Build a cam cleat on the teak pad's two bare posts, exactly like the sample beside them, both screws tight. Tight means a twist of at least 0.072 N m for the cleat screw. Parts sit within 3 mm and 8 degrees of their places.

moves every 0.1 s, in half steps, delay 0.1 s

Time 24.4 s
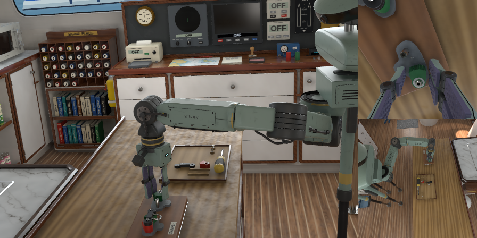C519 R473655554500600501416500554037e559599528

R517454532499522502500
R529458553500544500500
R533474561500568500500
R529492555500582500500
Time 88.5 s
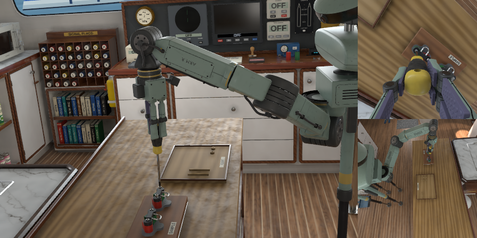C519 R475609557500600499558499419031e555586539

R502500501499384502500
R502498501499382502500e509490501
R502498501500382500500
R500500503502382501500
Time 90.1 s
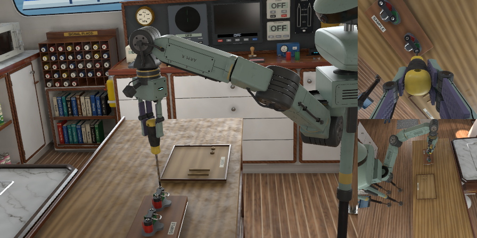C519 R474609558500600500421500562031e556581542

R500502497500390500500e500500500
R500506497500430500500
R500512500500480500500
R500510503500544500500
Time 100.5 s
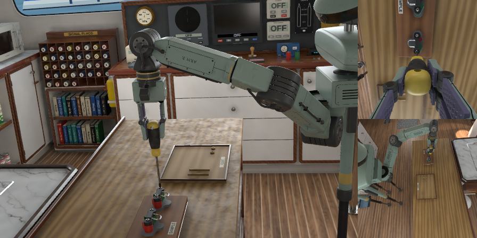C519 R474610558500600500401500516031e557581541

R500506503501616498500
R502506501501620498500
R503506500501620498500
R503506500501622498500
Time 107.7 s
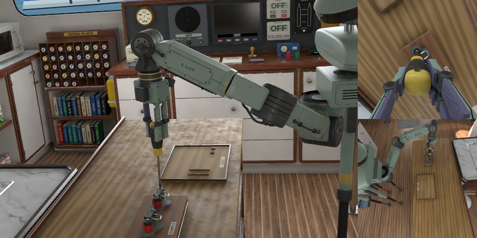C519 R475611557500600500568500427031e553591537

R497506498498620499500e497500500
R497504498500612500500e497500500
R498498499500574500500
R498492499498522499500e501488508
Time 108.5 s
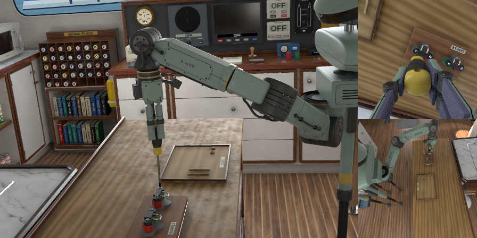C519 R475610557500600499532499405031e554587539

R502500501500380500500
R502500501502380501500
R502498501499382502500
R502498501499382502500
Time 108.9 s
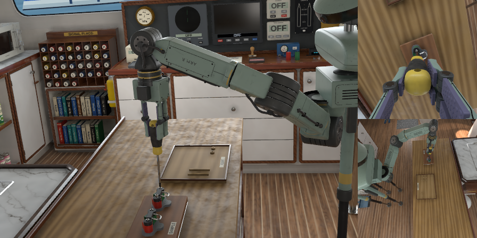C519 R475610557500600500592500462031e556584539

R500498503500380500500e503494502
R500500503502382501500e498502499
R499500502500380500500e496506499
R499500502500380500500
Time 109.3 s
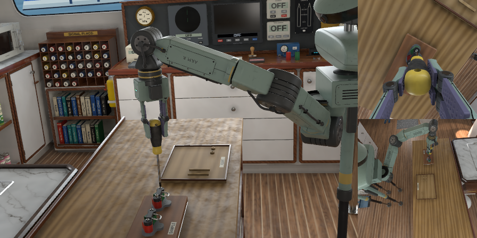C519 R475610558500600500589500545031e557582540

R498500503499382502500e497502500
R499500502499382502500
R499500502500382500500e497502500
R497498500500382500500e496500502
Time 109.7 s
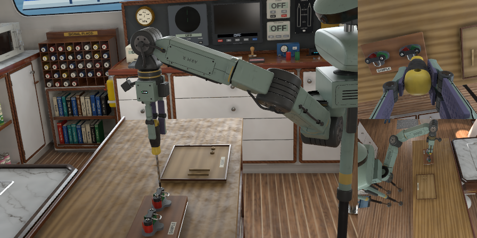C519 R475610558500600500525500597031e557582541

R497500500500382500500
R498500499500380500500e503488507
R500498497499380502500e500494503
R498498499499382502500e497500500
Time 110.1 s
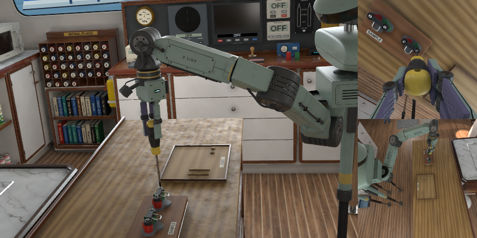C519 R474610558500600500442500581031e557581541

R498500499500384500500e499500502
R498502499500390500500e497500500
R498508499500430500500
R500512500500472500500e497514490
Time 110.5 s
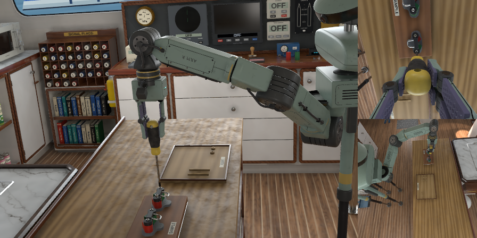C519 R474610558500600500401500516031e557581542

R500510500
hold
hold
R500504500500550500500
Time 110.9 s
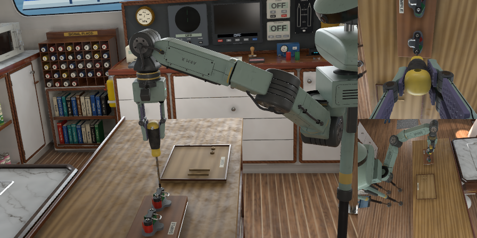C519 R474611558500600499400500510031e556583541

R502506501501596498500
R502506501501618498500
R502506501501620498500
R503506500501620498500
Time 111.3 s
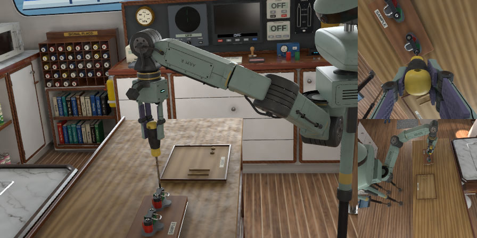C519 R474611558500600499427500568031e555585539

R503506500501620498500
R501506498501620498500
R501506498500618497500
R501506498500618497500e497508498
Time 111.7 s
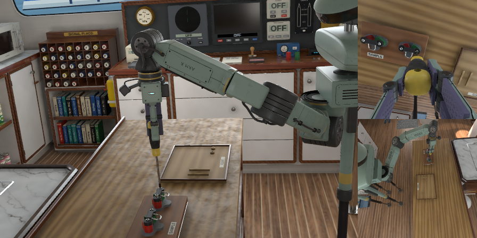C519 R475611558499600500503500600031e553590537

R501506498500622497500e501500498
R502506497500622497500e501500498
R502506497500622497500e501502498
R501506496500620497500e503502500
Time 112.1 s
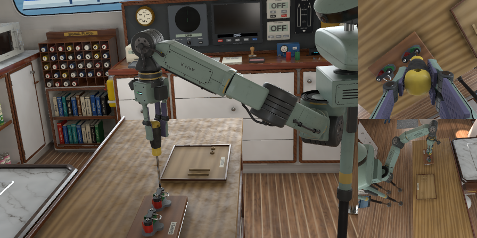C519 R475611558499600500577501563031e553591537

R501506496500622497500e500500500
R500506497500620497500e500502500
R500506497498622499500e500502500
R498506496498618499500e499502502
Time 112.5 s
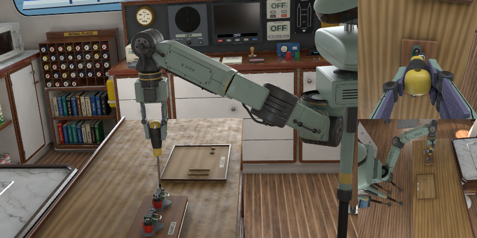C519 R475611558500600500598500483031e553591537

R498506496498620499500e497502500
R497506498498620499500e497500500
R497506498498620499500e497500500
R497506498500620500500e497498500
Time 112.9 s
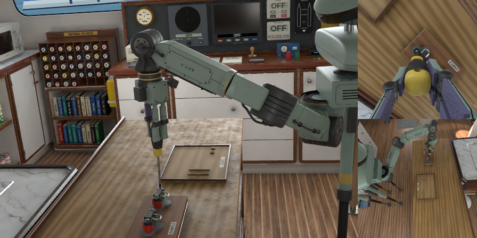C519 R475611557500600500552500414031e553591537

R497504498500614500500
R498498499500572500500e500496503
R498492499500522500500
R500490500499464502500
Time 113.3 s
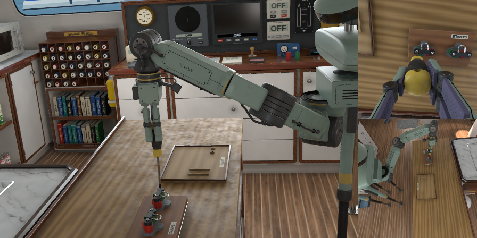C519 R475611557500600500491500400031e552591537

R502490501497418500500
R502498501497394500500e515474506
R503500500500392500500
R503500500502390501500
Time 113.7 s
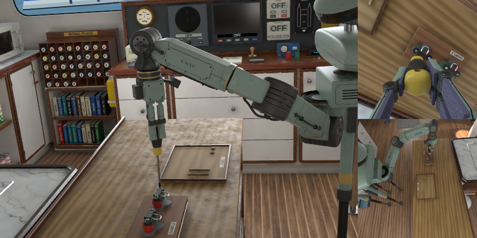C519 R475610557500600499547499412031e554587539

R502500501500392500500
R502500501500392500500
R500498503499390502500e505492504
R500498503499394502500
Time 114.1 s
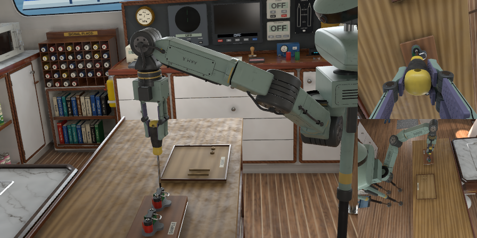C519 R475610557500600500596500471031e557583540

R500500503500394500500e500500500
R500500503500390500500e498502499
R499500502500390500500
R499500502500392500500e497502500
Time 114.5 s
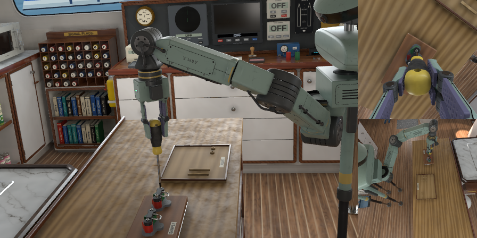C519 R475610558500600500588500547031e557582540

R499498502499392502500
R499500502499394502500e500502500
R500500500500400500500e497504500
R500506500500436500500
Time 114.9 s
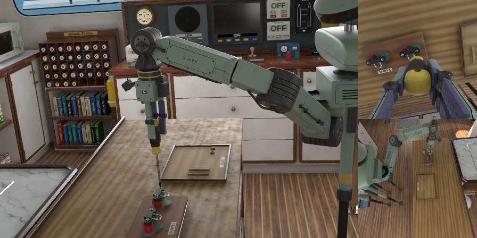C519 R475610558500600500531500595031e557582540

R500512500500478500500
R500510500500528500500
R501506498500562497500
R501506498500578497500
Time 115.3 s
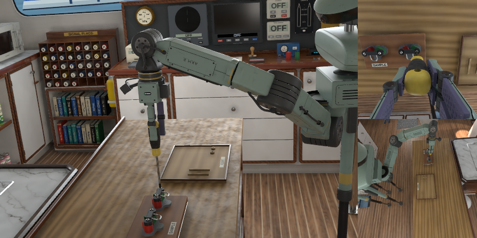C519 R475611558499600500525500597031e557583540

R501506498501574498500
R501506498501550498500
hold
R500506500498508499500
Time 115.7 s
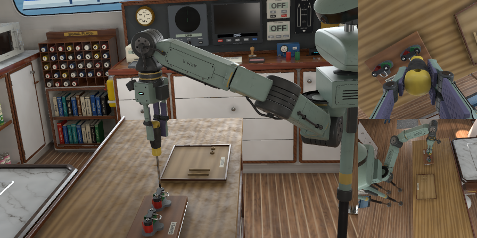C519 R475611558499600500561500579031e556586538

hold
hold
R498498499
R498490499501494498500
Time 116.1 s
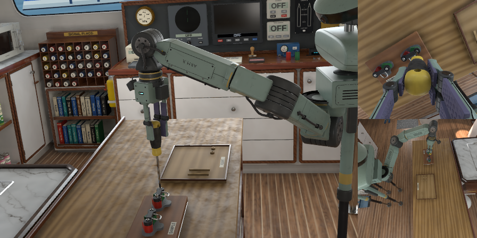C519 R475611558499600500562500578031e556586538

R500484500500456500500
R502480501499414502500
R498490496497392500500
R494496491500386500500
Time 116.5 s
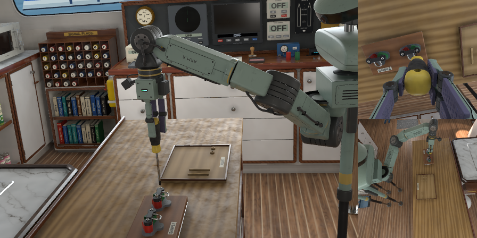C519 R475608558500600500526500597031e556583540

R494500484500388500500e502490504
R495498476499388502500e500498500
R494500471499388502500e498502499
R493500468500386500500e497502500
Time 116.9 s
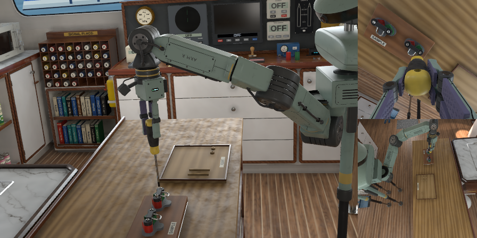C519 R474608554500600500447500585031e556581542

R493500468500388500500e496500502
R495500469499386502500e496500502
R495500472499386502500e497500500
R496500478499386502500e497500500
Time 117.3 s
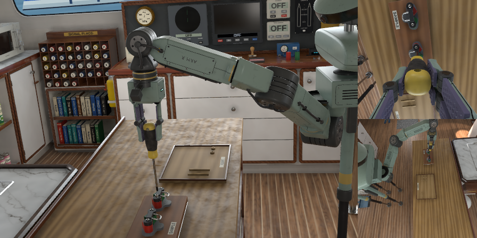C519 R473608547500600500402500520031e556581542

R497500483500386500500e497500500
R499500492500386500500e497500500
R500502497500386500500
R501506498500396500500e504500498
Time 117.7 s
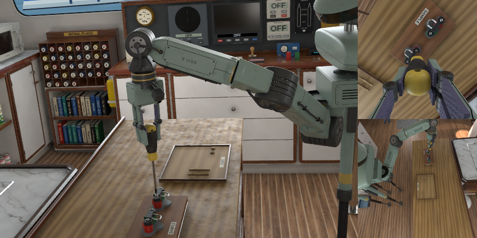C519 R472608544500600500419500441031e556581542

R501504498500434500500
R501502498500474500500
hold
hold
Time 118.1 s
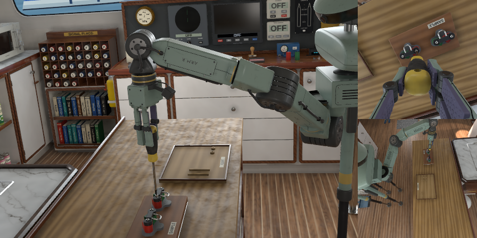C519 R472609544500600500449500414031e556581542

R502500501500500500500
R503502502
R502506501
R500508500500506500500
R499508502500546500500
